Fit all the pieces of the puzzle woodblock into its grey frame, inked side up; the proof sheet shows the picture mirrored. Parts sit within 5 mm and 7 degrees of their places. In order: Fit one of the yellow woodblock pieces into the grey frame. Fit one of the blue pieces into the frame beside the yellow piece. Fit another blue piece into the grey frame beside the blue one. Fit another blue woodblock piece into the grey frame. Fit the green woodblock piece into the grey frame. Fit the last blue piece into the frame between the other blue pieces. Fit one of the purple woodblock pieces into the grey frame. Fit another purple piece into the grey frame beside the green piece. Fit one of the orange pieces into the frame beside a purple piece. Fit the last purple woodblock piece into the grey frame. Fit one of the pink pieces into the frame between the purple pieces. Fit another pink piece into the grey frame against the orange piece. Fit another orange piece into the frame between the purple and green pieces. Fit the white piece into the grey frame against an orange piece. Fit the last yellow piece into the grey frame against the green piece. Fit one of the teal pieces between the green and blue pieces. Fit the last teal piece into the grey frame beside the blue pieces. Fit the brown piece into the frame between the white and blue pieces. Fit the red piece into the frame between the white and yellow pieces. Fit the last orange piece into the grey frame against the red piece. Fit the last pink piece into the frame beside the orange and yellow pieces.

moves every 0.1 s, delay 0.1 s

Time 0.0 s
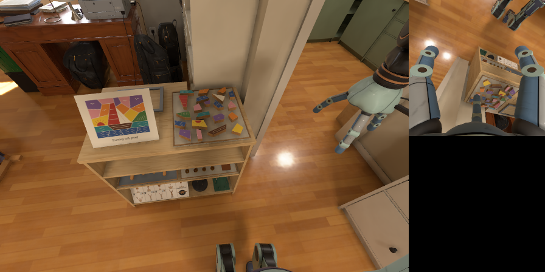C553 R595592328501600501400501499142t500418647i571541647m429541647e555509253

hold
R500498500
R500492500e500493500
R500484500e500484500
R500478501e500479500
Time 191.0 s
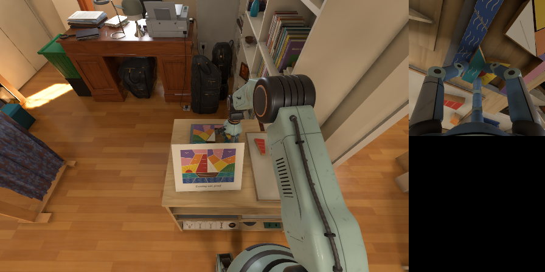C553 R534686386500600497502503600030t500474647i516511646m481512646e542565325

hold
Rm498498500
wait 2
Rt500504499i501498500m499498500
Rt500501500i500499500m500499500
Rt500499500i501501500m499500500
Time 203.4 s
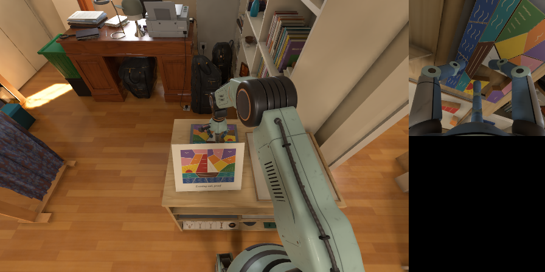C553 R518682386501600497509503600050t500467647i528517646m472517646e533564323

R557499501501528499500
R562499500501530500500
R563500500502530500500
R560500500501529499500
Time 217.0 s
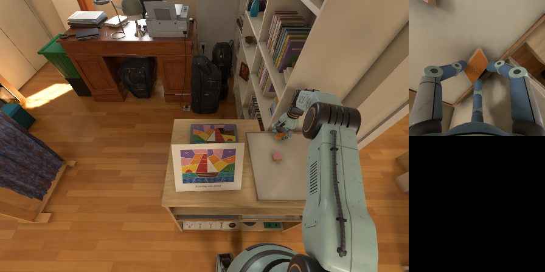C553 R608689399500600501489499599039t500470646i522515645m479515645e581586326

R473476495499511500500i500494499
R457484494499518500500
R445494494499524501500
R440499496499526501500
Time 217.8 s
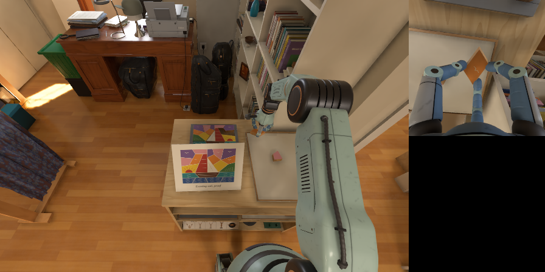C553 R570679397499600500545500589038t500470647i522514645m479514645e561568326

R442499508499526501500
R446501509499525501500i497497499m504496498
R452501510499522501500
R459500510500518501500
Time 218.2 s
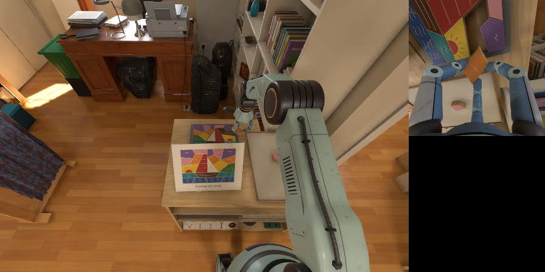C553 R545679400498600499575502566038t500470647i522514645m479514645e548570327

R467502509500515500500
R478506506500510500500
R487510504500505501500
R495507502500502501500
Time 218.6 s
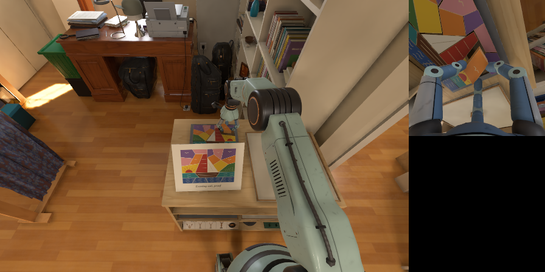C553 R530680403497600499588503547038t500470647i522515645m480515645e541577328

R499503500500501500500
hold
hold
R500501500501500501500
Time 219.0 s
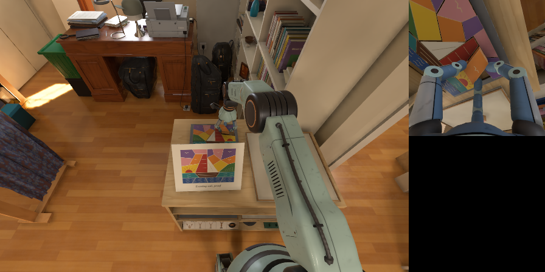C553 R528682404497600499589503545038t500470647i522515645m480515645e540579329

R500503499502500501500t500507498i499497499m501496499
R500503499t500506498
Ri500498500m500497500
hold
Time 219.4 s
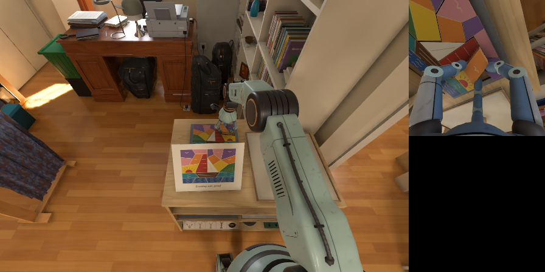C553 R528683404496600501589503545038t500470647i522515645m480515645e540578329

Rt500505498m500497500
Ri500498500
hold
R500501500t500505499i501498500
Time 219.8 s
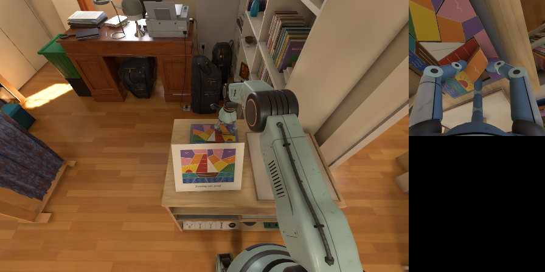C553 R528683404496600501589503545039t500470647i522515646m479515646e540578328

R500502500
R500504500
R500504500501500500500
R500504500
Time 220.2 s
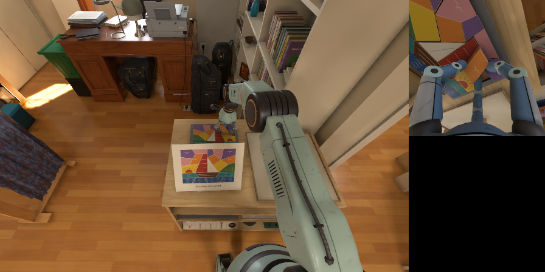C553 R528684404496600501589503545039t500470647i522515646m479515646e540579329

R500503500
R500503500
R500503500
hold
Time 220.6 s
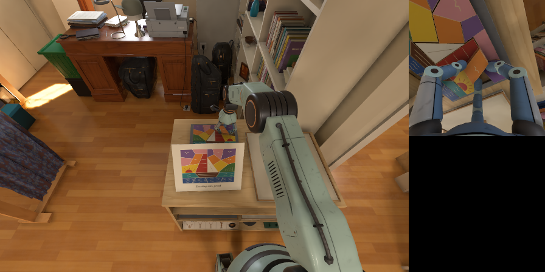C553 R528686404496600502589503545039t500470647i522515646m479515646e540579329

R500501500
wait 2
Rt500503499m500498500
Rt500501500i500499500m500499500
Rt500499500i501501500m499501500
Rt500497500i503502500m497502500
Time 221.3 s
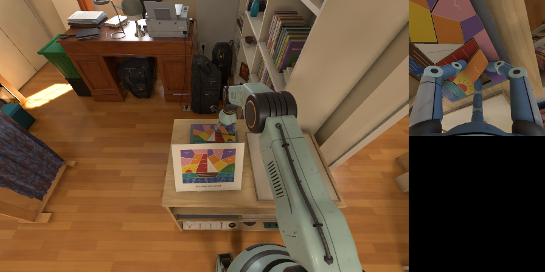C553 R528686404496600502589503545040t500470647i522515646m479515646e540580329

Rt500497500
Ri503501500
Ri502500500m496500500
Rt500501500i503499501m496500501
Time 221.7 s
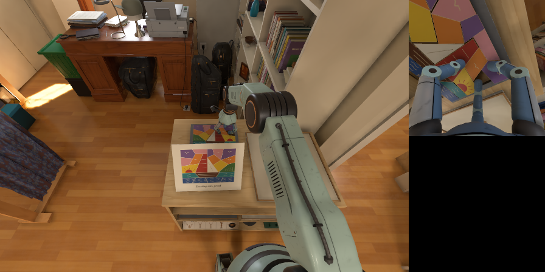C553 R528686404496600502589503545046t500466647i525517646m477517646e540580329

Rm496500501
Rm497500501
Rt500500499i501500500
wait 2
R503491498500502500500t500501500i499499500m501499500
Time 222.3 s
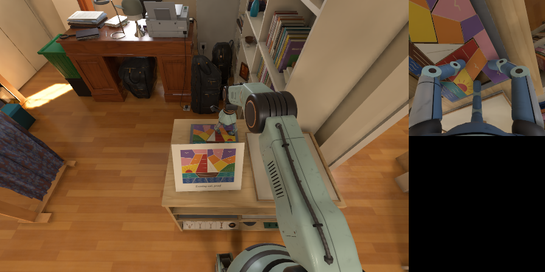C553 R528686404496600502589503545049t500467647i528516646m472517647e540580329

R508483495499505500500t500504500i496497499m505497499
R522484488499512499500t500503500i498499500m502499500
R536492479499520499500t500503499i496498499m505497499
R546496472499526500500t500500501i501500500m499500500
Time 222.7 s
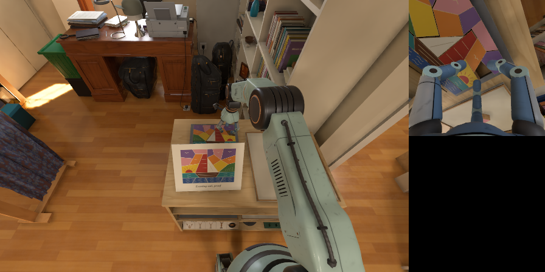C553 R533682401497600502593502537043t500470646i526515646m475515646e543573327

R551498469499529500500
R554499467499531499500t500499501
R555499466498531499500i501501501
R555500467498531499500
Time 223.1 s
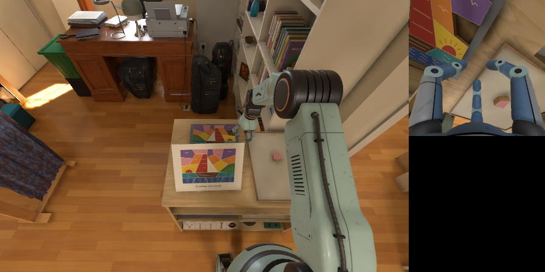C553 R554681388497600502600503495044t500470647i526515646m474515646e554560323

R554500467499531499500
R549500470499528499500
R545500473499525499500
R539501476499522499500
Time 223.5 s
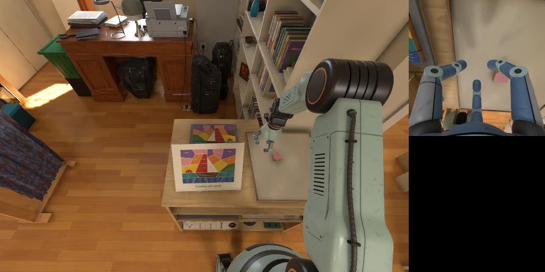C553 R578681374498600502587502451045t500470647i527515647m474515646e566552318

R532502481499518499500
R520507488499512499500
R511511493499507499500
R505508497
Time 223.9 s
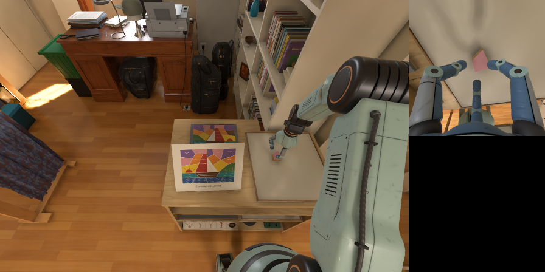C553 R591682365499600501570501429045t500470647i527515647m474515646e574551315

hold
hold
R499501500
hold
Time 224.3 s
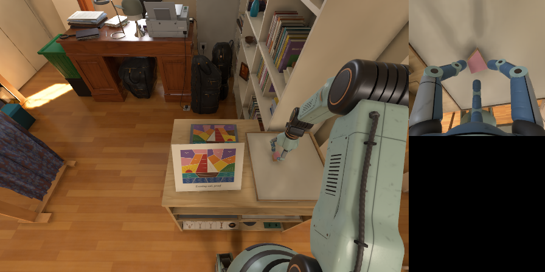C553 R593684364500600501569501427045t500470647i527515647m474515646e575552315

R499505501
R499509501
R499512501
R499512501
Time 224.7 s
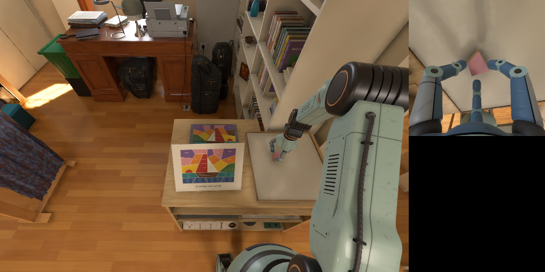C553 R593687364500600500569500427045t500470647i527515647m474515646e575554316

R500510500
R500506500
R500503500
hold
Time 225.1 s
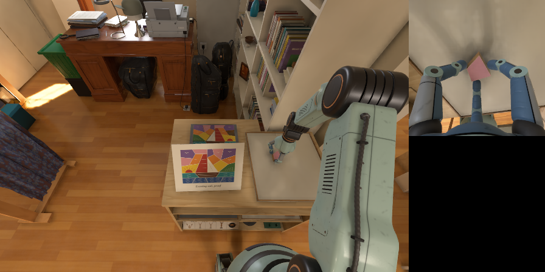C553 R592691365500600500569500427045t500470647i527515647m474515646e576557318

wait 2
Rt500506500i495497500m504498501
Rm504498501
Rt500506500i495497500m504498500
Rt500502499i498499499
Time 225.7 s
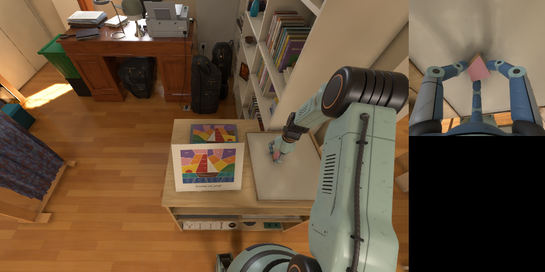C553 R592691365500600501569501427039t500473647i524514647m476514647e576557318

Rt500505498i494496497m506496497
Rt500508497i491494496m510494496
R500495500t500508497m509494496
R500485500i491495497
R495477504500496500500
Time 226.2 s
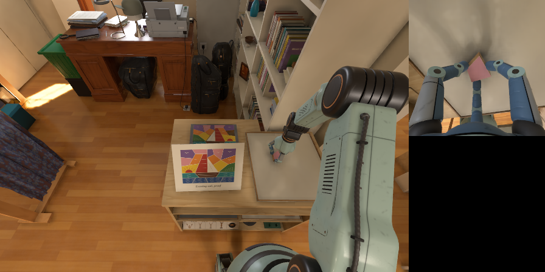C553 R592690364500600501569500427037t500474647i523513646m477514647e576557318

R485474510500488500500
R472479519500479500500
R460489527500469500500
R452497532500463500500
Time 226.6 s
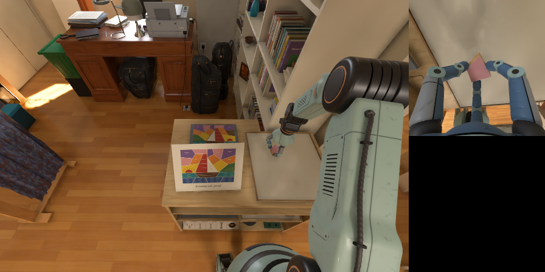C553 R586680369500600501580501440037t500474647i523513647m477513647e570551316

R449500534500462500500
R450501533500461501500
R450500533500461501500
R452500532500464501500
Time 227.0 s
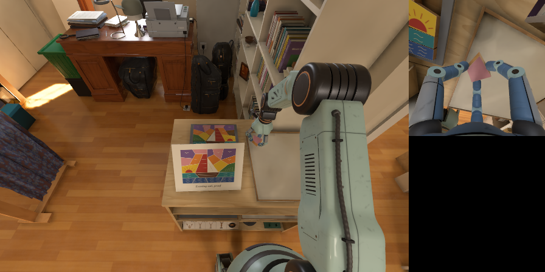C553 R564679383500600500600500494037t500474647i523513647m477513647e558557321

R456501529500466501500
R463501525501471501500
R468501521501476501500
R476504515500482500500
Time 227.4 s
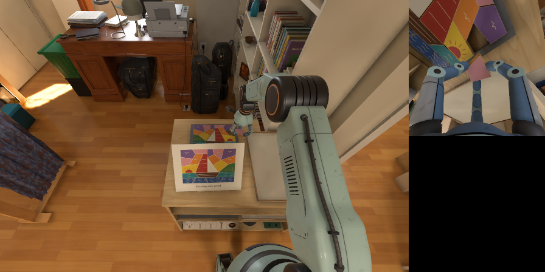C553 R545679396500600500590500544037t500474647i523513647m477513647e548567326

R486509510500489500500
R493509505501494501500
hold
R500501500
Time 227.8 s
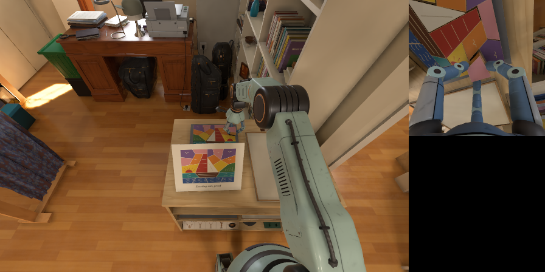C553 R538682401500600499580500560037t500474647i523513647m477513647e544574328

hold
hold
R500501500t500506498i494495497m507495497
R500503500i495496498m506495498
R500505500500499500500t500505498
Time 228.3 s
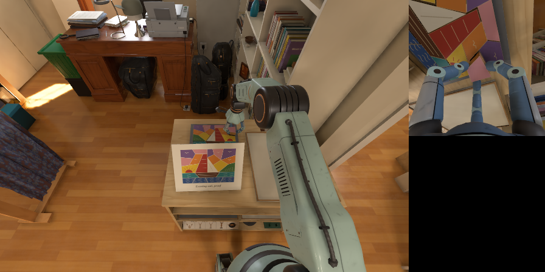C553 R538683401499600500579500561037t500474647i523513647m477514647e544574328

R500505500m505496498
R500505500i496497499
R500505500t500505499
R500504500m505496498
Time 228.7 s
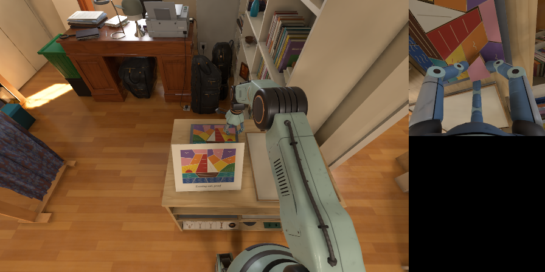C553 R538685401499600500579500561037t500474647i523513647m477513647e544576328

R500503500
R500502500m504497498
Rt500504498
hold
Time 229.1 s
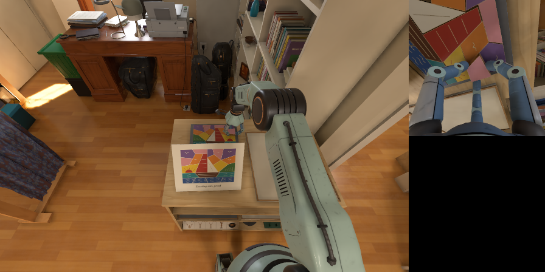C553 R538686401499600500579500561038t500474647i523513647m477513647e544577329

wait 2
Rt500503499i497498499m503498499
Rt500501500i499499500m501499500
Rt500499500i501501500m499501500
Rt500496500i503502500m497502500
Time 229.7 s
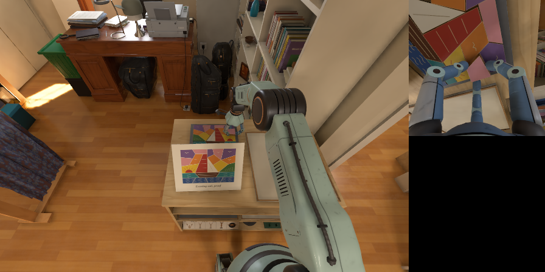C553 R538686401499600500579500561039t500473647i524514647m476514647e544577329

hold
hold
hold
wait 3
R500490500
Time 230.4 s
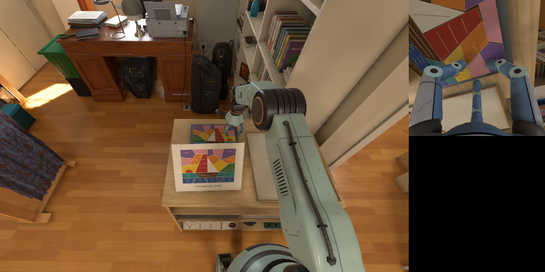C553 R538686401499600500579500561045t500469647i526515647m473516647e544577329

R500479500
R500467501
R500460501
R500455501
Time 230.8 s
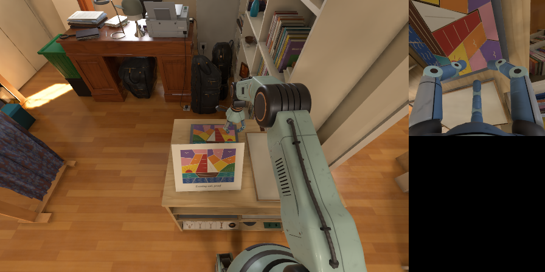C553 R538678401499600501579500561046t500469647i526515647m473516647e544571327

R500454501
R500458502
R500465503
R501478506499501499500
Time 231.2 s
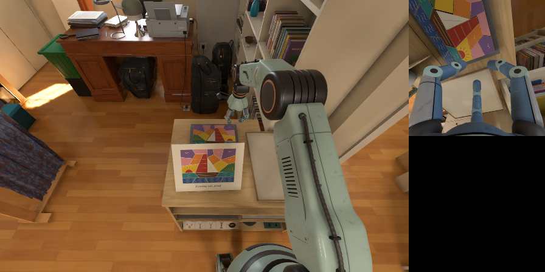C553 R538658402499600501579500562046t500469647i526515647m473516647e545560323

R502487508
R501495506
hold
hold
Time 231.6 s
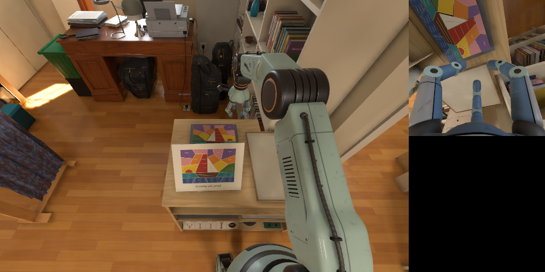C553 R538651404500600500579500561046t500469647i526515647m473516647e545560323

hold
hold
hold
hold
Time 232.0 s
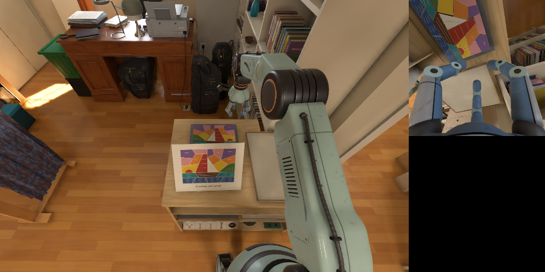C553 R538652404500600500579500561046t500469647i526515647m473516647e545560323

hold
hold
hold
hold
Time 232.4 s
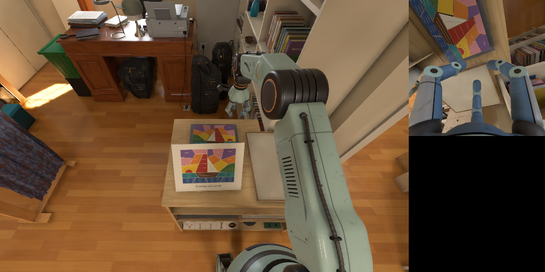C553 R538652404500600500579500561046t500469647i526515647m473516647e545560323

done
